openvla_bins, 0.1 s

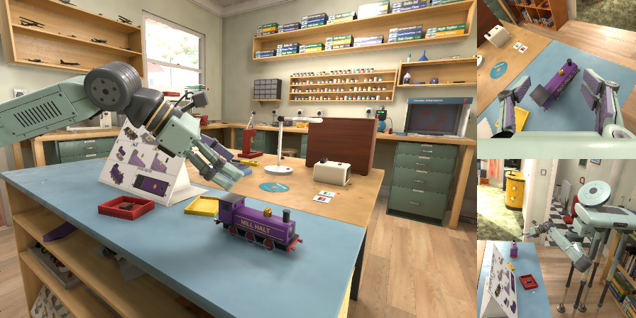R -18 14 479, 75 55 36, 10 45 -89, 90. Base. Camera 294, 2 -98 -20

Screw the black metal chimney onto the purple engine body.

127 128 128 126 126 126 191 128 128 128
